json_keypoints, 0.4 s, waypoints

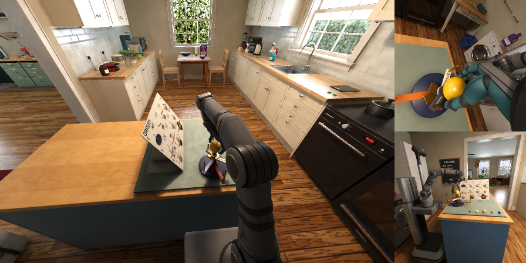R 451 28 1033, 15 10 -98, -81 -56 -18, 59, tips 13 3 105, 20 74 106, 5 75 105. Base. Head -5 39. Camera 25 152 1478, 77 -7 -63, -9 -100 0
{"arm": {"points": [432.9, 16.0, 1150.9, 482.8, 50.0, 1039.9, 418.9, 6.3, 1025.7], "thumb": [13.0, 3.4, 104.8], "index": [20.1, 74.4, 105.6], "middle": [4.9, 74.9, 105.1]}, "base": [0.0, 0.0, 0.000], "head": [-0.086, 0.687]}

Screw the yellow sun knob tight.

{"arm": {"points": [455.7, 6.3, 1151.7, 446.7, 65.4, 1040.5, 458.5, -11.1, 1026.6], "thumb": [13.1, 3.1, 104.8], "index": [20.1, 74.2, 105.6], "middle": [4.9, 75.0, 105.0]}, "base": [-0.1, 0.0, 0.000], "head": [-0.084, 0.687]}
